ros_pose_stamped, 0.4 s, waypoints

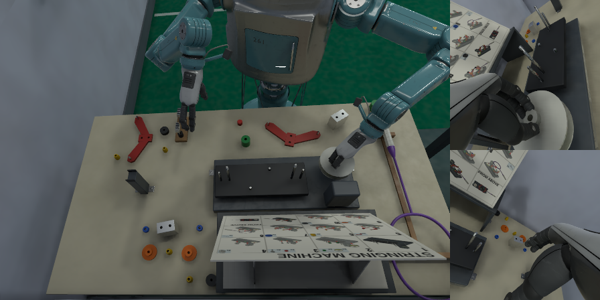R 556 -110 318, 0 0 -100, 100 0 0, 96, tips 15 -12 123, 21 106 124, 4 106 125. L 488 335 140, 1 0 -100, -87 50 -1, 18, tips 15 -31 124, 24 -65 125, 6 -63 125. Base. Camera 961 187 972, -41 -24 -88, -34 93 -9
right_pose: {position: {x: 0.5564, y: -0.1100, z: 0.3180}, orientation: {x: -0.707, y: -0.707, z: 0.000, w: 0.000}}
right_gripper: {position: 0.0960}
right_thumb: {thumb_x: 0.0150, thumb_y: -0.0120, thumb_z: 0.1231}
right_index: {index_x: 0.0212, index_y: 0.1056, index_z: 0.1243}
right_middle: {middle_x: 0.0040, middle_y: 0.1063, middle_z: 0.1253}
left_pose: {position: {x: 0.4878, y: 0.3345, z: 0.1402}, orientation: {x: -0.500, y: 0.866, z: -0.004, w: 0.003}}
left_gripper: {position: 0.0177}
left_thumb: {thumb_x: 0.0150, thumb_y: -0.0311, thumb_z: 0.1242}
left_index: {index_x: 0.0244, index_y: -0.0649, index_z: 0.1253}
left_middle: {middle_x: 0.0063, middle_y: -0.0628, middle_z: 0.1252}
base: {forward: 0.0000, left: 0.0000, turn_left: 0.000}

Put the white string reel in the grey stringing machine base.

right_pose: {position: {x: 0.5563, y: -0.1102, z: 0.3180}, orientation: {x: -0.707, y: -0.707, z: 0.000, w: 0.000}}
left_pose: {position: {x: 0.4871, y: 0.3344, z: 0.1265}, orientation: {x: -0.500, y: 0.866, z: -0.007, w: 0.006}}
left_gripper: {position: 0.0034}
left_thumb: {thumb_x: 0.0187, thumb_y: -0.0572, thumb_z: 0.1141}
left_index: {index_x: 0.0219, index_y: -0.0498, index_z: 0.1203}
left_middle: {middle_x: 0.0053, middle_y: -0.0502, middle_z: 0.1192}
